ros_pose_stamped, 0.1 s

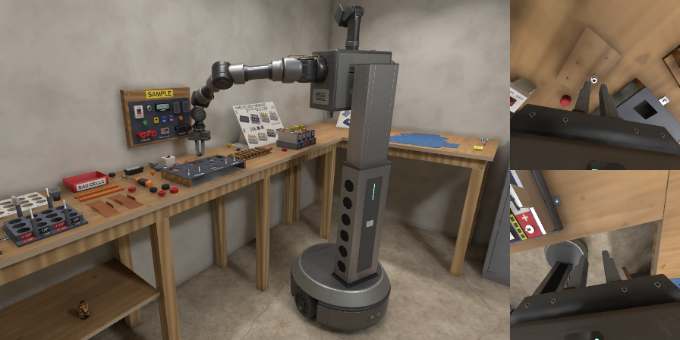R 500 -290 1033, 0 0 -100, 38 -92 0, 27. L 439 663 905, 0 0 -100, -61 -79 0, 17. Base. Camera -1140 1154 1321, 84 -44 -30, -46 -89 0
right_pose: {position: {x: 0.5004, y: -0.2899, z: 1.0330}, orientation: {x: -0.981, y: -0.194, z: 0.000, w: 0.000}}
right_gripper: {position: 0.0268}
left_pose: {position: {x: 0.4394, y: 0.6630, z: 0.9053}, orientation: {x: 0.947, y: -0.323, z: 0.001, w: 0.001}}
left_gripper: {position: 0.0171}
base: {forward: 0.0000, left: 0.0000, turn_left: 0.000}

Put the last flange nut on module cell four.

right_pose: {position: {x: 0.5007, y: -0.2901, z: 1.0327}, orientation: {x: -0.981, y: -0.194, z: 0.000, w: 0.001}}
left_pose: {position: {x: 0.4436, y: 0.6627, z: 0.8831}, orientation: {x: 0.952, y: -0.306, z: -0.003, w: 0.002}}
